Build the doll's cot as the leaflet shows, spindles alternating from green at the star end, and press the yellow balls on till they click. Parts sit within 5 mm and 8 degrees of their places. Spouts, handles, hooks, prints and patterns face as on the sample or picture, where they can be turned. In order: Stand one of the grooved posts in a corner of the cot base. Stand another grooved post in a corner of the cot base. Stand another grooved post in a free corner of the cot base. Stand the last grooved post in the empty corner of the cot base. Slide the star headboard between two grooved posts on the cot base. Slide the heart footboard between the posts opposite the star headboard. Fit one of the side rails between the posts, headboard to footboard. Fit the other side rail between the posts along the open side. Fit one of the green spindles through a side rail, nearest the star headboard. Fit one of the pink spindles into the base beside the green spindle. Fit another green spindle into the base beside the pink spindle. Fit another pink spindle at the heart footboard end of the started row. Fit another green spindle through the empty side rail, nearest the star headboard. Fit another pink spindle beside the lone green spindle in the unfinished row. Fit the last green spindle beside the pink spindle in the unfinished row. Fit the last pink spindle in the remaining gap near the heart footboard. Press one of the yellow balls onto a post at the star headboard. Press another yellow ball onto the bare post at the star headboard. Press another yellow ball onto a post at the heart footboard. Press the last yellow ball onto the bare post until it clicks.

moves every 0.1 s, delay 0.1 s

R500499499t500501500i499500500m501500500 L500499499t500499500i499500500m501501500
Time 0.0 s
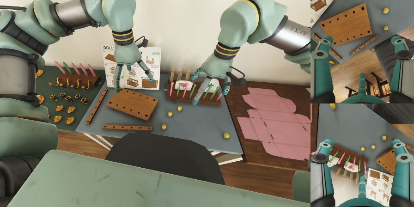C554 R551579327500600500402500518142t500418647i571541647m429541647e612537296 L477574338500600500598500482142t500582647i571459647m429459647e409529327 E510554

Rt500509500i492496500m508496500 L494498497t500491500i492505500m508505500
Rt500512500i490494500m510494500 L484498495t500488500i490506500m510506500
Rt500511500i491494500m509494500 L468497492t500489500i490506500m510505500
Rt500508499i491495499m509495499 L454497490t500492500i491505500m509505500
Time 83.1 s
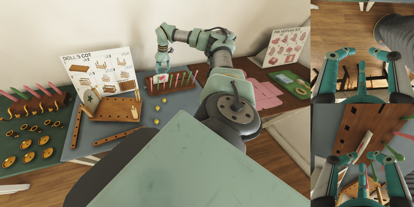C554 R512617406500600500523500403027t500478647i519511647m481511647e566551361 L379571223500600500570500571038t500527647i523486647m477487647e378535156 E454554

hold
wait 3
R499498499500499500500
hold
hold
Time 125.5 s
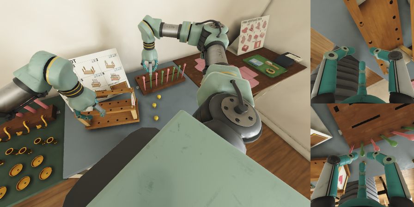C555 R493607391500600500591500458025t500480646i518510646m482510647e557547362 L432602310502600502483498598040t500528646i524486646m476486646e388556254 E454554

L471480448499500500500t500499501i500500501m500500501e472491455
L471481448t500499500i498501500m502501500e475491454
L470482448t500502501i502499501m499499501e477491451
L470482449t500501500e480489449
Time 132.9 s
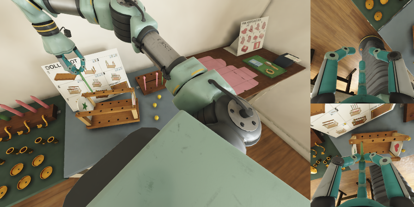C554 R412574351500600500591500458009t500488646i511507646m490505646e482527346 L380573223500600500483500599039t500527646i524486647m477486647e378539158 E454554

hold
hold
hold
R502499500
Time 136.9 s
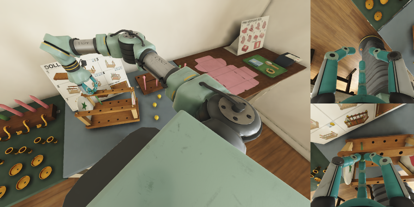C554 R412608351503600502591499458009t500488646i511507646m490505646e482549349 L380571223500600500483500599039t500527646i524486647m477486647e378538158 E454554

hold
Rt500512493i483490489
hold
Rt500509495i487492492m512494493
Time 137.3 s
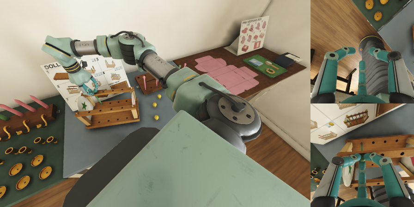C554 R412609351503600502591499458009t500488646i511506646m490505646e482549349 L380571223500600500483500599039t500527646i524486647m477486647e378538158 E454554

Rt500503499i496497498m504498498
Rt500499500i501500500m499500500
Rt500498500i502501500m498501500
Rt500497500i502502500m497502500
Rt500496500i503502500m497502500
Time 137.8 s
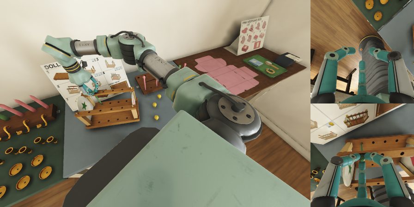C554 R412609351503600502591499458013t500485646i513507646m488506646e482549349 L380571223500600500483500599039t500527646i524486647m477486647e378538158 E454554

Rt500495500i504503500m495503500
Ri503502500
Ri502501500
Rm498501501
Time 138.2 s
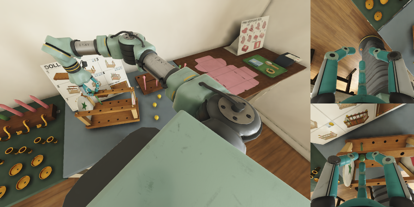C554 R412609351503600502591499458023t500480646i517510646m484509646e482549349 L380571223500600500483500599039t500527646i524486647m477486647e378538158 E454554

Rm499501501
hold
R502498500t500500501
R502490500
R503482500
R511478504
R521481510
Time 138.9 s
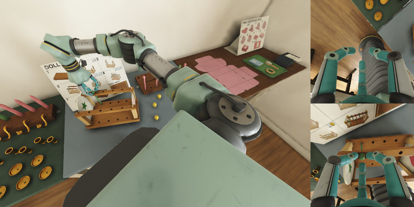C554 R412607351503600503591499458024t500480647i517510646m482510647e482547349 L380571223500600500483500599039t500527646i524486647m477486647e378538158 E454554

R536486519
R547491525499500501500
R555495528
R557496529
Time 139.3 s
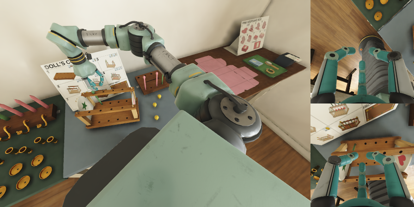C554 R423601356502600503591499458024t500480647i517510646m482510647e492544355 L380571223500600500483500599039t500527646i524486647m477486647e378538158 E454554

R558497528499500500500
R557498528499500500500
R557499529e553503513
R557499529499500500500e553503510
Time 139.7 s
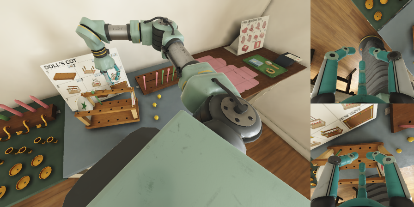C554 R442601366501600501591500458024t500480647i517510646m482510647e513543363 L379571223500600500483500599039t500527646i524486647m477486647e378538158 E454554

R557500529e552504507
R557500529499500501500
R555502528
R553503527
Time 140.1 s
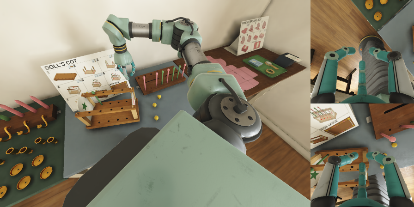C554 R463602377500600501591500458024t500480647i517510646m482510647e532545366 L379572223500600500483500599039t500527646i524486647m477486647e378539157 E454554

R544504522
R534505517
R521508510
R513510506
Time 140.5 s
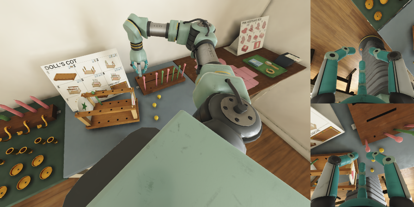C554 R479603385500600500591500458024t500480647i517510646m482510647e547546365 L379572223500600500483500599039t500527646i524486647m477486647e377539157 E454554

R506508502
hold
hold
hold
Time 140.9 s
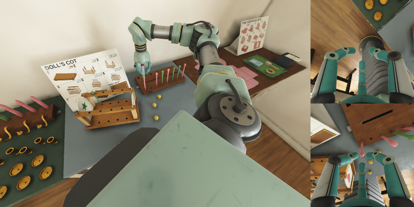C554 R482607387500600500591500458024t500480647i517510646m482510647e550548365 L379572223500600500483500599039t500527646i524486647m477486647e377539157 E454554

R501498499
hold
R500498499
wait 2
R500504499
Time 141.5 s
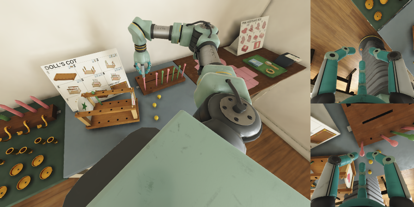C554 R482606387500600500591500458024t500480647i517510646m482510647e549548365 L379572223500600500483500599039t500527646i524486647m477486647e377539157 E454554

R500510499
R500514499
R501513499
R501511499
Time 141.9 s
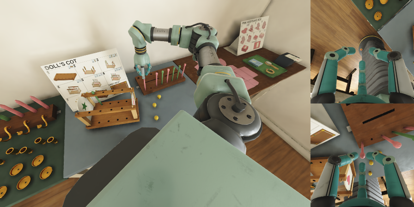C554 R482610387500600500591500458024t500480647i517510646m482510647e549549365 L379572223500600500483500599039t500527646i524486647m477486647e377539157 E454554

R501508499
R501505499
hold
hold
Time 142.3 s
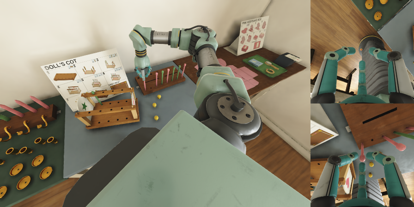C554 R482613387500600500591500458024t500480647i517510646m482510647e549551365 L379572223500600500483500599039t500527646i524486647m477486647e377539157 E454554

Rt500505500i497498500m504498500
Rt500506500i496498500m505497500
Rt500506500i496498500
Ri496498500m504498500
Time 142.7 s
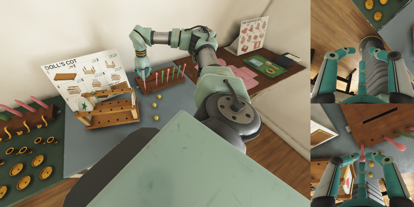C554 R482613387500600500591500458017t500485647i515509647m485508647e549551365 L379572223500600500483500599039t500527646i524486647m477486647e377539157 E454554

Rt500507497i492495496m509495496
Rt500501500i498499500m502499500
Rt500506498i494497497m507496497
Rt500511495i488493493m513493493
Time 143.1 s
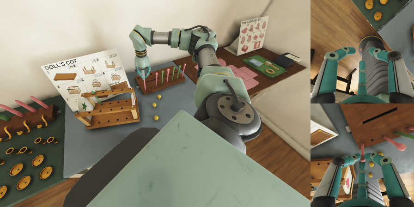C554 R482613387500600500591500458012t500487647i513507646m488507647e549551365 L379572223500600500483500599039t500527646i524486647m477486647e377539157 E454554

R500497499t500512494i486492492m514492491
R500490499t500507496i490494495m510494494
R500480499t500505497i493496496m507496496
R500469499t500503498i495497497m504497497
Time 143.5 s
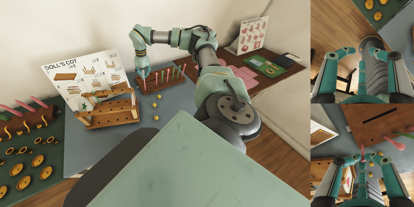C554 R482612387500600500591500458009t500488646i512507646m489506646e549551365 L379572223500600500483500599039t500527646i524486647m477486647e377539157 E454554

R496462499i496498498m504498498
R484458497t500506497i493496496m507496496
R469458495t500509496i489494494m511494494
R456462491t500512494i485491491m515491491
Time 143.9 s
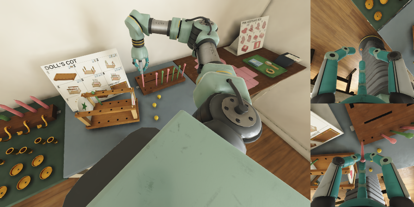C554 R478599387500600500591500458010t500488646i512507646m489507646e547545365 L379572223500600500483500599039t500527646i524486647m477486647e377539157 E454554

R448468488t500513493i484491490m516491490
R446472482t500512494i485491491m515491491
R448474477t500511494m514492491
R452474470i486492492
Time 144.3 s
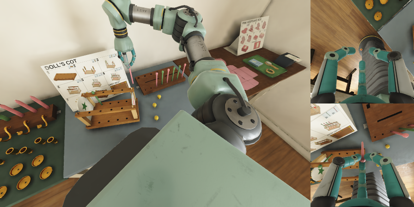C554 R460587382500600500591500458009t500489646i512507646m489506646e531537365 L379572223500600500483500599039t500527646i524486647m477486647e378539157 E454554

R454474466
R456474463
R457475461
R459476460
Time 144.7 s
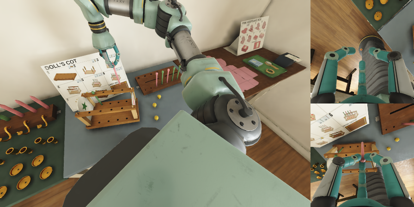C554 R443578370500600500591500458009t500489646i512507646m489506646e514531362 L379572223500600500483500599039t500527646i524486647m477486647e378539157 E454554

R460478459
R465484464
R472491470
R483502482
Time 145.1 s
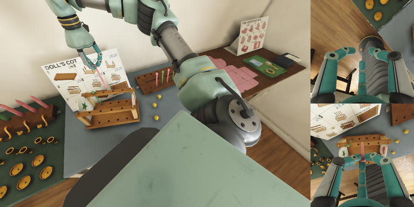C554 R429572357501600500591500458009t500489646i512507646m489506646e499526355 L380572223500600500483500599039t500527646i524486647m477486647e378539158 E454554

R493509491499500501500
R500510498
Ri485492491m515492491
hold
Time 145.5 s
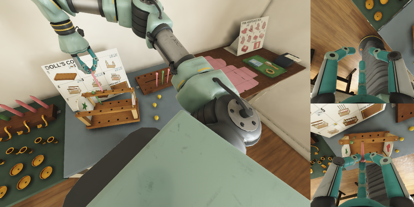C554 R425574353500600500591500458009t500489646i512507646m489506646e495527354 L380572223500600500483500599039t500527646i524486647m477486647e378539158 E454554

hold
hold
hold
hold
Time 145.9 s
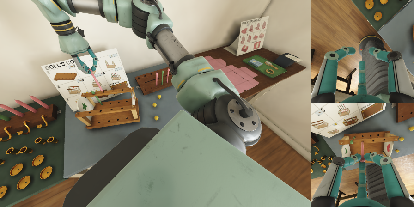C554 R425574353500600500591500458009t500489646i512507646m489506646e495528354 L380572223500600500483500599039t500527646i524486647m477486647e378539158 E454554

R503500501
hold
hold
hold
hold
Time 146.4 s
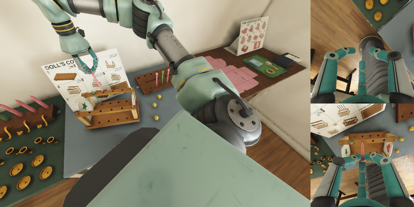C554 R425575353500600500591500458009t500489646i512507646m489506646e495528354 L380572223500600500483500599039t500527646i524486647m477486647e378539158 E454554

R501499500501500499500
R500499499
R500501499
R501503499
R502504500
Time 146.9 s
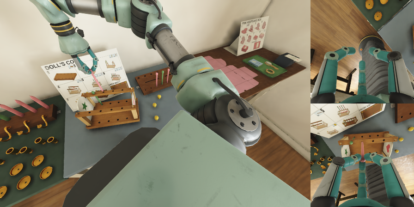C554 R425575353501600500591499458009t500489646i512507646m489506646e494527353 L380572223500600500483500599039t500527646i524486647m477486647e378539158 E454554

R502504500
R502505500
R501505500
R502505500
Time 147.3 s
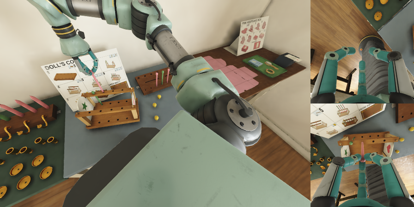C554 R425577353501600500591499458009t500489646i512507646m489506646e494529354 L380572223500600500483500598039t500527646i524486647m477486647e378539158 E454554

R502504500
R502503500
hold
hold
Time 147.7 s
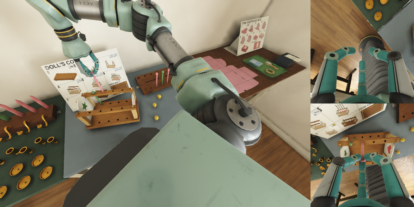C554 R425579353501600500591499458009t500489646i512507646m489506646e495530354 L380572223500600500483500599039t500527646i524486647m477486647e378539158 E454554

hold
R502507499e497510501
R502516499m515493491
R502527500
R502531501
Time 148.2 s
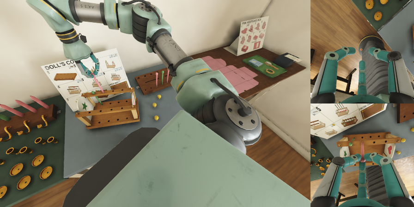C554 R425582353501600500591499459009t500489646i512507646m489506646e494533355 L380572223500600500483500599039t500527646i524486647m477486647e378539158 E454554

R502535500
R502535499
R502534499
R502531500
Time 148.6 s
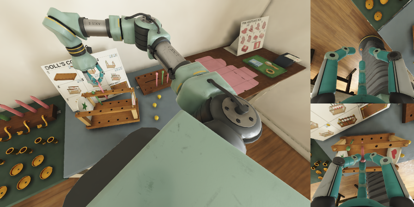C554 R425594353501600500591499458009t500489646i512507646m489507646e495541356 L380572223500600500483500599039t500527646i524486647m477486647e378539158 E454554

R502525500
R502519500
R501515500
R502514500
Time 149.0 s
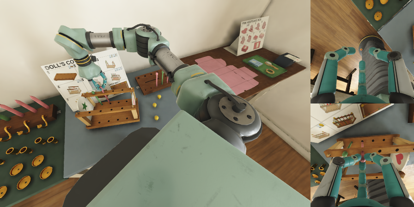C554 R425604353501600500591499458009t500489646i512507646m489507646e495547357 L380572223500600500483500599039t500527646i524486647m477486647e378539157 E454554

R502513500
R502511500t501511494i484491490
R501507500
hold
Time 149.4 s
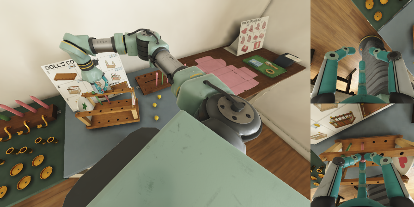C554 R425609353501600500591499458009t500489646i512507646m489507646e495551357 L380572223500600500483500599039t500527646i524486647m477486647e378539158 E454554

hold
hold
Rt501509496i487493493m512494494
Rt500503499i496498498m504498498
Rt500499500i501500500m499500500
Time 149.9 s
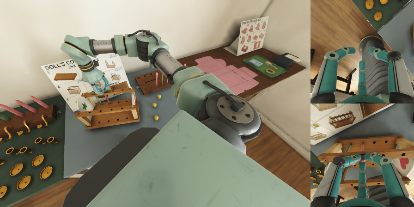C554 R425610353501600500591499458009t500489646i512507646m489507646e495551357 L380572223500600500483500599039t500527646i524486647m477486647e378539158 E454554

Rt500498500i502501500m498501500
Rt500497500i503501500m497502500
Rt500496500i503502500m497502500
Rt500494500i504503500m496502500
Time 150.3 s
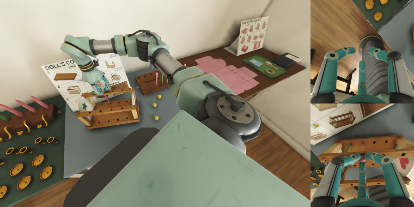C554 R425610353501600500591499458014t500486646i514508646m487508646e495551357 L380572223500600500483500599039t500527646i524486647m477486647e378539158 E454554

Ri502502500
hold
Rm498501500
Rt500499500i501500500
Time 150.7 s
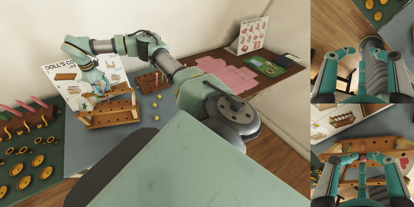C554 R425610353501600500591499458023t500481646i517510646m483510646e495551357 L380572223500600500483500599039t500527646i524486647m477486647e378539158 E454554

hold
R502497500
R502490500
R503482500
